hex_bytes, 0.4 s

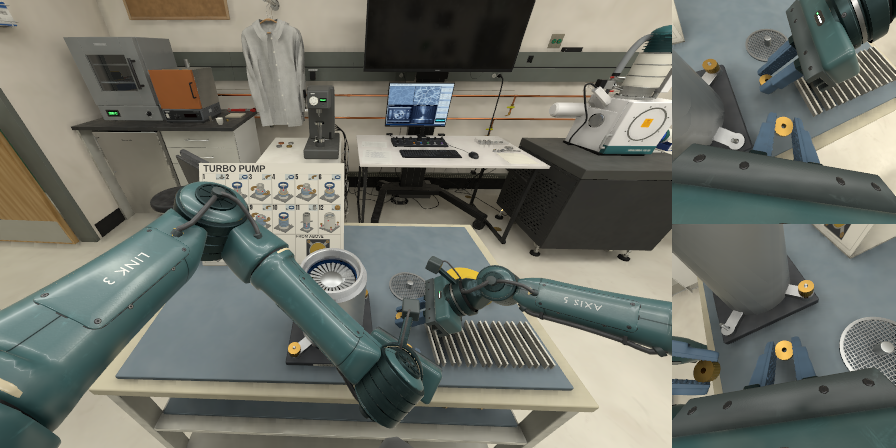R 148 492 353, -69 70 20, 27 -1 96, 22. L 134 467 263, 35 71 61, 81 9 -58, 22. Base. Head 11 34. Camera 549, 0 57 82, 100 0 0

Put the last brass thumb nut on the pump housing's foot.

8167F37F57DB7FE82AFFFAA65BB511766743CBBFFF800800800800800
